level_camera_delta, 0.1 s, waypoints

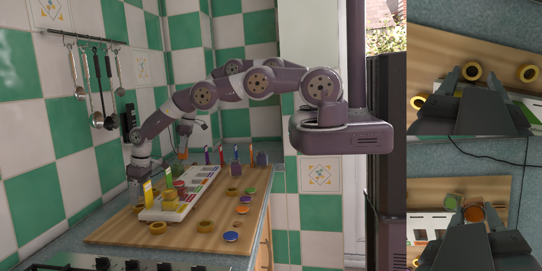R -129 313 1438, -27 96 4, 13 0 99, 49. L -266 379 1022, -19 98 5, 25 0 97, 66. Base. Camera 443, -2 18 98, 100 10 0

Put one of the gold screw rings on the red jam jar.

R506476474499499500490 L500500500500500500500 B500500500
